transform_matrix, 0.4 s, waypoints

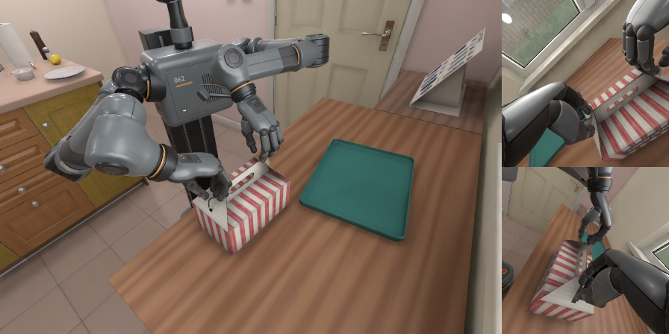R 562 -196 159, 1 11 -99, 6 99 11, 5, tips 17 36 124, 24 58 124, 6 57 124, -14 59 121. L 519 -28 167, -1 1 -100, -98 -18 0, 19, tips 17 -29 123, 25 -65 124, 6 -65 124, -14 -66 121. Base. Camera 925 -314 539, -64 41 -65, 57 82 -5
right matrix: -0.998 0.059 0.013 0.562 0.060 0.992 0.107 -0.196 -0.006 0.108 -0.994 0.159; gripper: 0.005; thumb: 0.017 0.036 0.124; index: 0.024 0.058 0.124; middle: 0.006 0.057 0.124; ring: -0.014 0.059 0.121
left matrix: 0.176 -0.984 -0.005 0.519 -0.984 -0.176 0.007 -0.028 -0.008 0.004 -1.000 0.167; gripper: 0.019; thumb: 0.017 -0.029 0.123; index: 0.025 -0.065 0.124; middle: 0.006 -0.065 0.124; ring: -0.014 -0.066 0.121
base: 0.000 0.000 0.000

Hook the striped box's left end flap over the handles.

right matrix: -0.998 0.059 0.012 0.562 0.060 0.992 0.108 -0.196 -0.006 0.108 -0.994 0.159; gripper: 0.007; index: 0.025 0.059 0.125; middle: 0.006 0.060 0.125
left matrix: 0.174 -0.985 -0.004 0.521 -0.985 -0.174 0.004 -0.036 -0.005 0.004 -1.000 0.163; index: 0.025 -0.065 0.125; middle: 0.006 -0.064 0.124
